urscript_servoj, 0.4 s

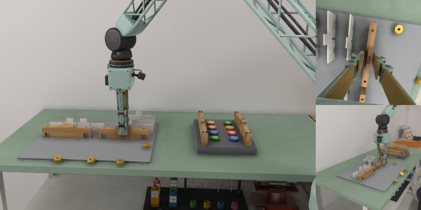R joints -5 40 96 0 44 -32, 833 72 56, -1 0 -100, -60 80 0, 27. Torso joints 22. Base. Camera -93 950 530, 62 -73 -29, -76 -65 0
servoj([-0.0892, 0.6924, 1.6811, 0.0013, 0.7757, -0.5564])
rq_move(216)
set_torso([0.022])
set_base([0.000, 0.000, 0.0000])

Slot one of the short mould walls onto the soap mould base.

servoj([-0.0891, 0.6853, 1.6791, 0.0014, 0.7841, -0.5565])
rq_move(244)
set_base([0.000, 0.000, -0.0001])
